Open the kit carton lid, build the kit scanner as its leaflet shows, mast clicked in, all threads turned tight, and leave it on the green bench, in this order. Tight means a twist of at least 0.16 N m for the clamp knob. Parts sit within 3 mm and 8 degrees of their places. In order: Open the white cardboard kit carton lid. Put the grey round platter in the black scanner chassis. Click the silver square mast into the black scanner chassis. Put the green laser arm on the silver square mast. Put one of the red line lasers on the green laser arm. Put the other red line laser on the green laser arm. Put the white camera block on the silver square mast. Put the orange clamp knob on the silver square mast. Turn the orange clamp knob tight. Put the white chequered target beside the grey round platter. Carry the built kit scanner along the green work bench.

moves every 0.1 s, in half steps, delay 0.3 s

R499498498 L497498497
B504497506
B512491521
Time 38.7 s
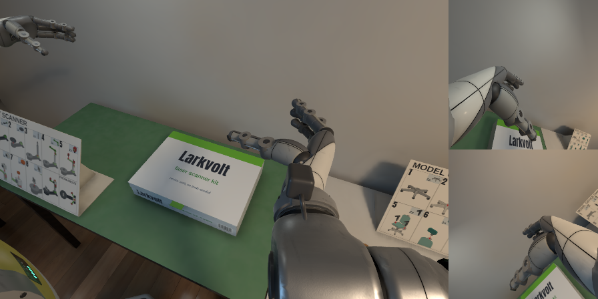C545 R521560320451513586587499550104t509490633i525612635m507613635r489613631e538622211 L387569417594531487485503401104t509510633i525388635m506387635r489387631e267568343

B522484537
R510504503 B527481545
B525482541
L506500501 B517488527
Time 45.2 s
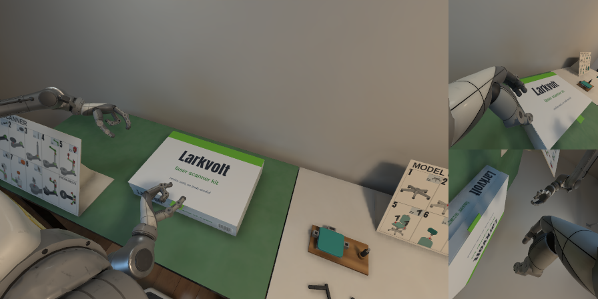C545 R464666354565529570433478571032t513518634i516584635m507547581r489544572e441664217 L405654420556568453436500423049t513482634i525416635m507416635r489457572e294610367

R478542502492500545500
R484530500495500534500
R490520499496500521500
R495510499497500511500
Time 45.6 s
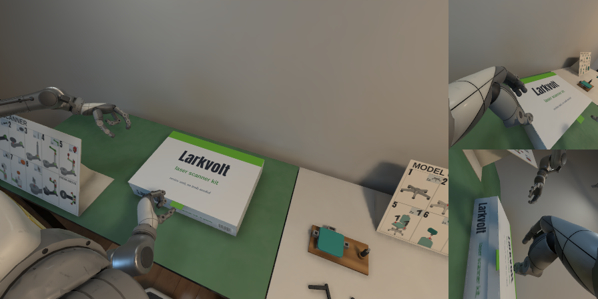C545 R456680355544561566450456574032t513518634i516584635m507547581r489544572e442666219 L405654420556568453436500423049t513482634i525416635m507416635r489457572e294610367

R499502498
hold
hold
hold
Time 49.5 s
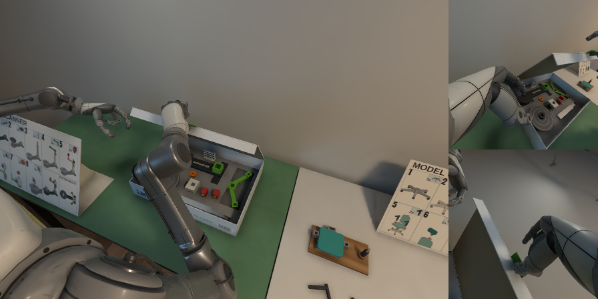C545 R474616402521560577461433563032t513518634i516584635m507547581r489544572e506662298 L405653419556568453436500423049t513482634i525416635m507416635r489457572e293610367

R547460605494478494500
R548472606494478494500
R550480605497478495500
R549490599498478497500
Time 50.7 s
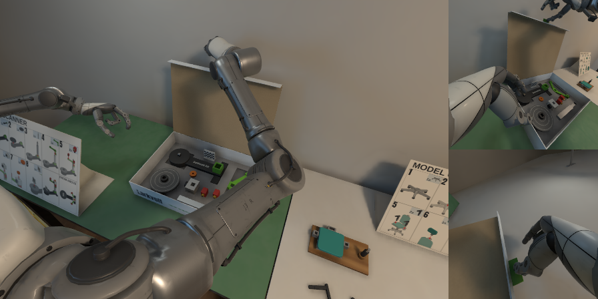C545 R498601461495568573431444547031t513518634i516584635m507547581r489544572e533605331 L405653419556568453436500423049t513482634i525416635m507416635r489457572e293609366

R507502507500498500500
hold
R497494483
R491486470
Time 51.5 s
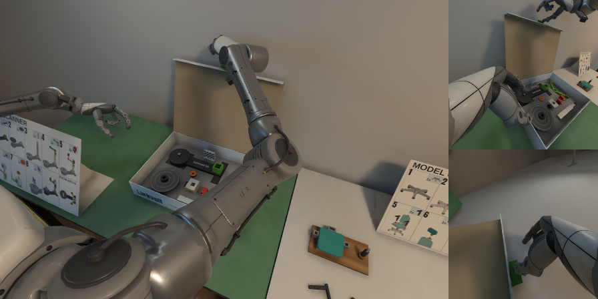C545 R500601464494568573429445545031t513518634i516584635m507547581r489544572e534603331 L405653419556568453436500423049t513482634i525416635m507416635r489457572e293609366

R534538402474512527500
R544554403470512532500
R547562404467514534500
R547562404467514534500
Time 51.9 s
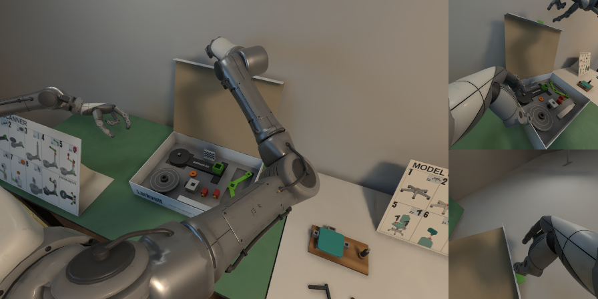C545 R500601445490574567438443554031t513518634i516584635m507547581r489544572e544611318 L405653419556568453436500423049t513482634i525416635m507416635r489457572e293609366

R547560401467514534500
R547562401467514534500
R548564403467514534500
R548564403466514532500e519522411
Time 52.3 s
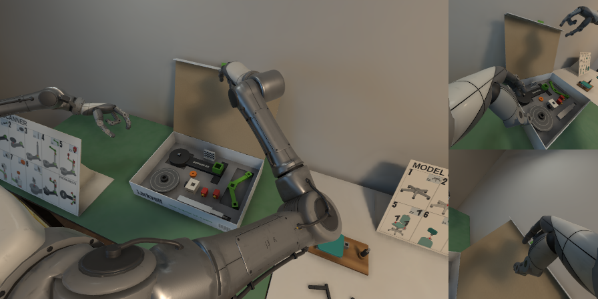C545 R509615424477583550459445573031t513518634i516584635m507547581r489544572e551619299 L405653419556568453436500423049t513482634i525416635m507416635r489457572e293609366

R548564403466514532500e516516411
R548564403467514534500
R548564403467514534500
R548564403467516534500
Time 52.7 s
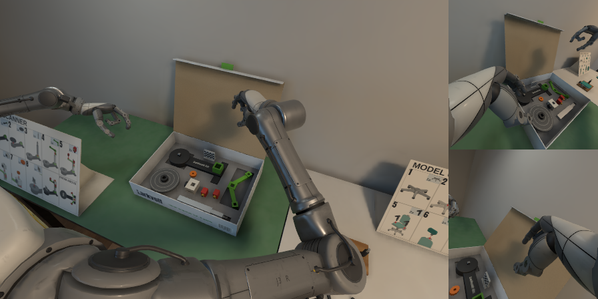C545 R518628403461586533480457588031t513518634i516584635m507547581r489544572e556624279 L405653419556568453436500423049t513482634i525416635m507416635r489457572e293609366

R548564403468516531500
R545564405469514530500
R540556415473512528500
R535546430475510525500
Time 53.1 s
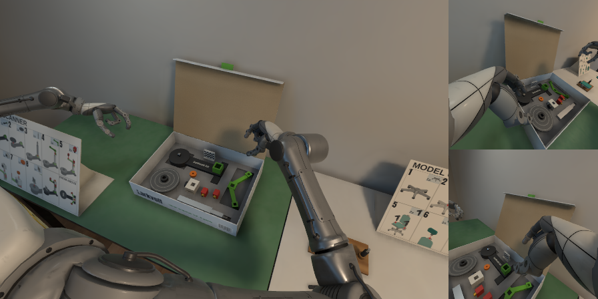C545 R528642382443580519500476597031t513518634i516584635m507547581r489544572e558624258 L405653419556568453436500423049t513482634i525416635m507416635r489457572e293610366

R525534449481506519500
R515522467488504512500
R506510482
hold
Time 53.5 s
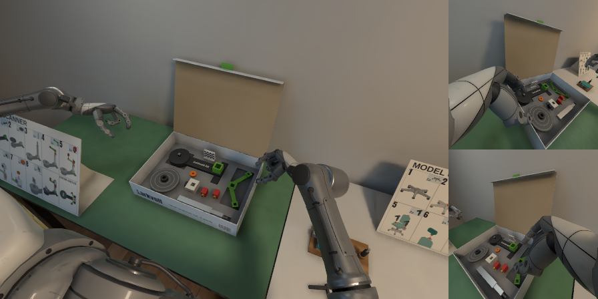C545 R536653365430570511511496599031t513518634i516584635m507547581r489544572e558623246 L405653419556568453436500423049t513482634i525416635m507416635r489457572e293610366

R501498497
hold
hold
R497498495 L499498494 B502500500
R495498489 L495498489 B504500500
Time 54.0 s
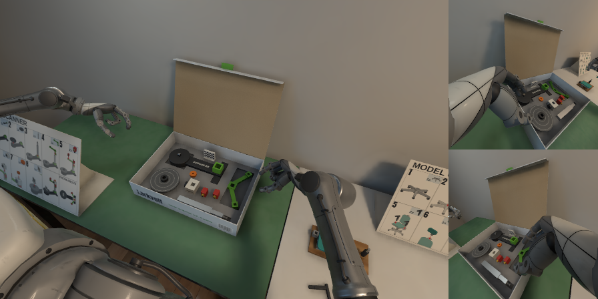C545 R537655362427568509513500599031t513518634i516584635m507547581r489544572e558623245 L405653419556568453436500423049t513482634i525416635m507416635r489457572e293610367

R495500484 L493500485 B507500501
R493500481 L494500483 B509500501
R491498477 L494498478 B511500501
R491498473 L492498475 B513500501
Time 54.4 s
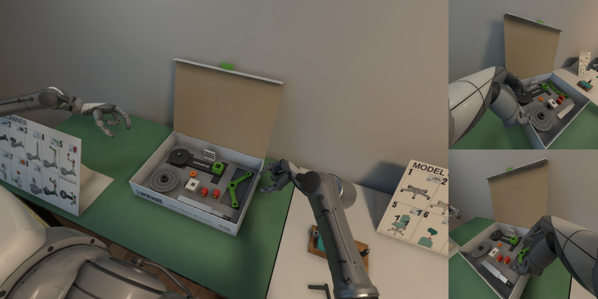C545 R537655362427568509513500599031t513518634i516584635m507547581r489544572e558623244 L405653419556568454436500423049t513482634i525416635m507416635r489457572e293609367

R487498468 L490498471 B515500501
R488500468 L490498471 B515500501
R489498470498502501500 L490500471500502500500 B515500502
R490498471 L491498473 B514500502
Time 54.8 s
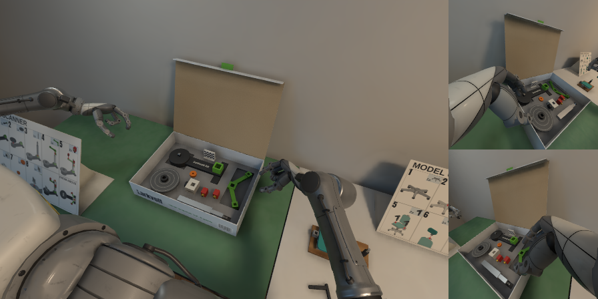C545 R537655362427568509512500599031t513518634i516584635m507547581r489544572e560621244 L405653419556568454437500423049t513482634i525416635m507416635r489457572e292607369

R491498473 L491498473 B513500501
R490498476 L491498477 B511500501
R492498479 L493498481 B509500501
R494498485 L496498486 B507500500
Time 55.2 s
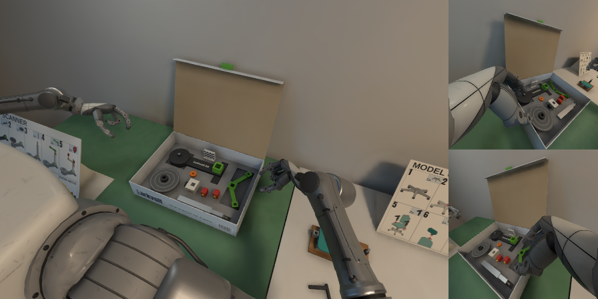C545 R537655362427568509513501599031t513518634i516584635m507547581r489544572e562619244 L405653419556568454437500423049t513482634i525416635m507416635r489457572e291604371

R497498490 L497498490
hold
hold
hold
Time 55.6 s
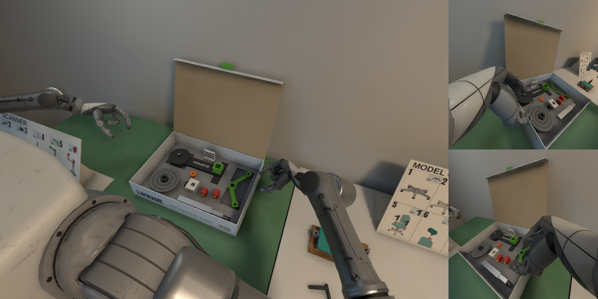C545 R537655362427568509513501599031t513518634i516584635m507547581r489544572e562618244 L406653419556568454437500423049t513482634i525416635m507416635r489457572e290603372

hold
L500500500
hold
hold
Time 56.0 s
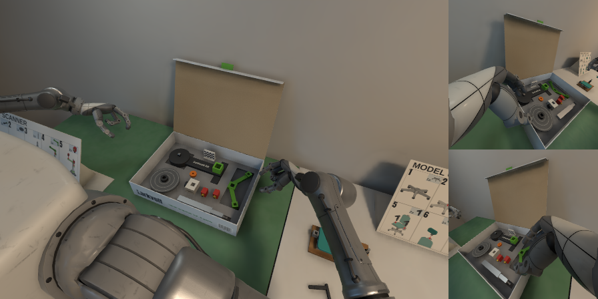C545 R537655362427568509513501599031t513518634i516584635m507547581r489544572e562618244 L405653419556568454437500423049t513482634i525416635m507416635r489457572e290603372

hold
R480504505t500502500i500497500
R460514515t500504500i501496500
R436524526t501519497i502482497m500500497r500500498
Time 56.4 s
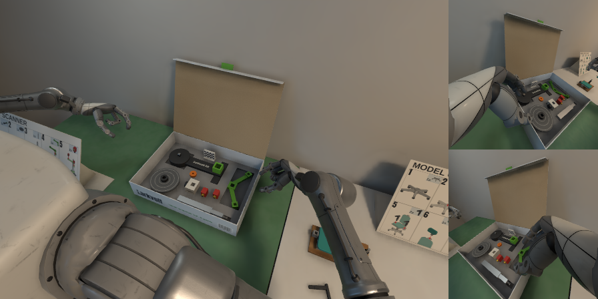C545 R537655362427568509513501599031t513518634i516584635m507547581r489544572e562618244 L405653419556568453437500423049t513482634i525416635m507416635r489457572e290603372

R416532534501502502500t500501500i500498500m499500500r500500499
R402536540t500509499i500491499m500500499
R396538541503502501500t499492501i499507501m500500501r500500501
R394540540503502501500m500500501
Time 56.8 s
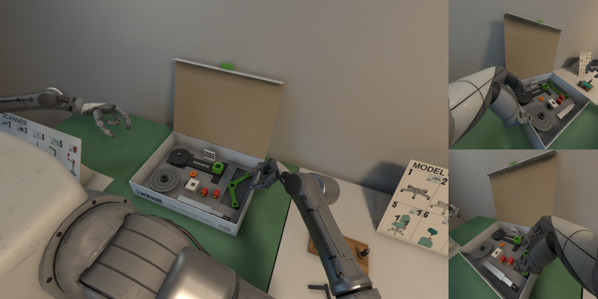C545 R524660367427567509513501599014t515530633i517572634m507547579r489544570e561625249 L405653419556568454437500423049t513482634i525416635m507416635r489457572e290603372

R392540541503502501500e436598550
R393540543503502501500
R393540543503504501500
R395542542501504502500
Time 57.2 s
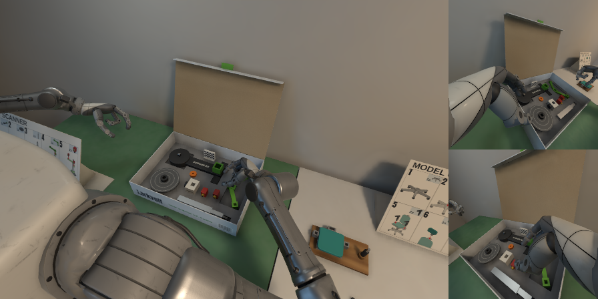C545 R502669377426567510513500599024t514523634i516578635m507547580r489544571e551642259 L405653419556568453437500423049t513482634i525416635m507416635r489457572e290603372

R395542542
R396542541503502501500
R396540541
R396540541503502501500
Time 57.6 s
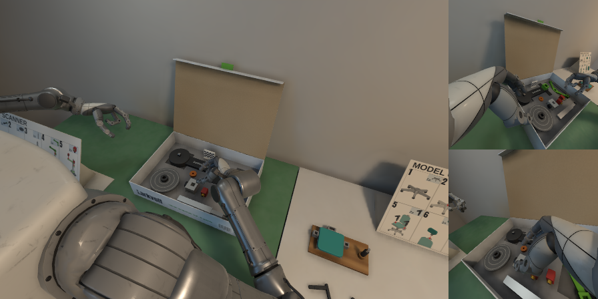C545 R479678386425566511515500599025t514522634i516579635m507547580r489544571e534660270 L405653419556568453437500423049t513482634i525416635m507416635r489457572e290603372

R398540540501502502500
R408536536501502502500
R422532530
R450530518
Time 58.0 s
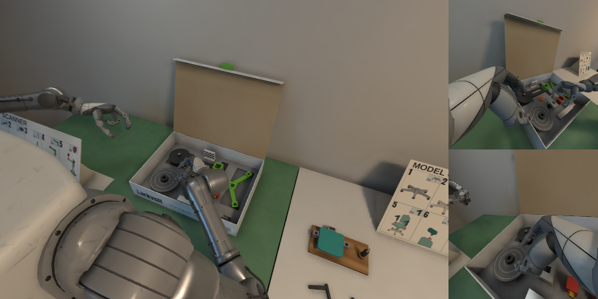C545 R456687396425565512515499599025t514522634i516579635m507547580r489544571e514670280 L405653419556568453437500423049t513482634i525416635m507416635r489457572e290603372

R476528507
R493516500
hold
hold
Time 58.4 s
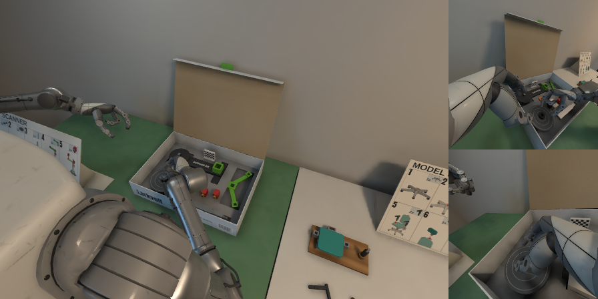C545 R444694401425565513516499599025t514522634i516579635m507547580r489544571e503674285 L405653419556568453437500423049t513482634i525416635m507416635r489457572e290603372

hold
R503514498501502502500
R503530498
R503534498
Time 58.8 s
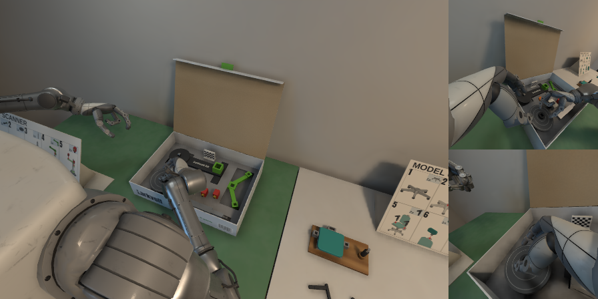C545 R443695401425564513516498599025t514522634i516579635m507547580r489544571e502674285 L405653419556568453437500423049t513482634i525416635m507416635r489457572e290603372

R503530498502500499500
R503526498
R501522497
R501512497
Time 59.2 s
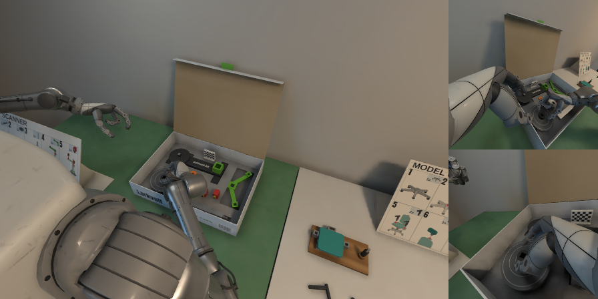C545 R444702401424564514517498599025t514522634i516579635m507547580r489544571e501674284 L405653419556568453437500423049t513482634i525416635m507416635r489457572e290603372

hold
R501504497
Rt500502500
Rt501505500i500496500
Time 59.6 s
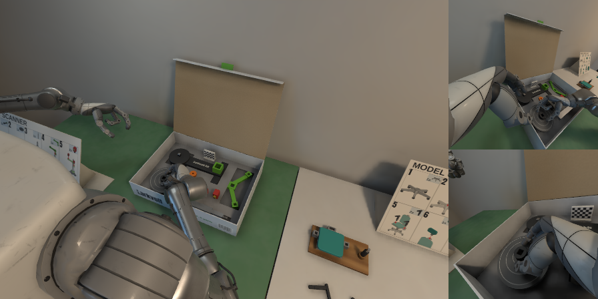C545 R444704401424564514517498599026t514521634i516579635m507547580r489544571e501674284 L405653419556568454437500423049t513482634i525416635m507416635r489457572e290603372

Rt502509500i500493500
Rt502511500i500490500
Rt500506499i500496499m500500499
Rt501511497i502488497m500500497r500500497
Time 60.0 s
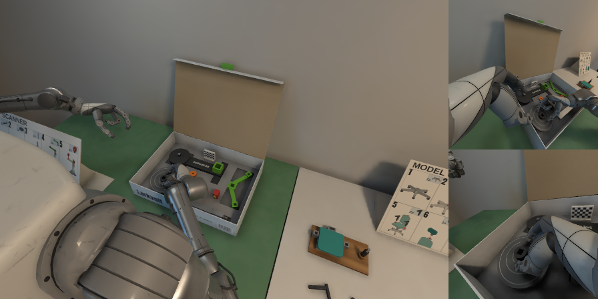C545 R444704401424564514517498599022t514524634i517576635m507547580r489544571e501674284 L405653419556568453437500423049t513482634i525416635m507416635r489457572e290603372

Rt501520493i503480493m500500496
Rt502522493i503479493r500500497
R501500497t502523493i503477492m500500497r500500497
R501488497t502522494i503477493m500500497r500500497
